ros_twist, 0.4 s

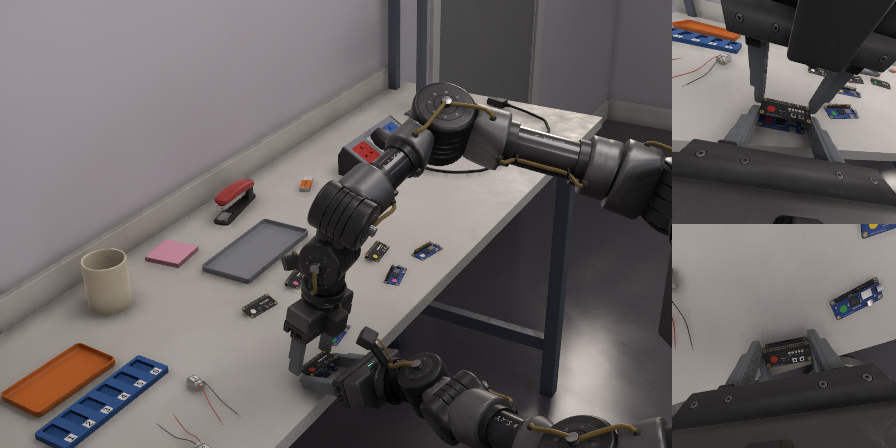R 632 -356 32, 14 -18 -97, -79 -62 0, 64. L 615 -335 13, 59 -76 -29, -79 -61 0, 65. Camera 874 958 974, -19 -86 -47, -97 23 -3

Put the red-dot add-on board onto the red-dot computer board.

right_twist: {linear: {x: -0.003, y: 0.003, z: -0.003}, angular: {x: 0.00, y: 0.00, z: -0.01}}
right_gripper: {position: 0.054}
left_twist: {linear: {x: 0.000, y: 0.000, z: 0.000}, angular: {x: 0.00, y: 0.00, z: 0.00}}
left_gripper: {position: 0.062}
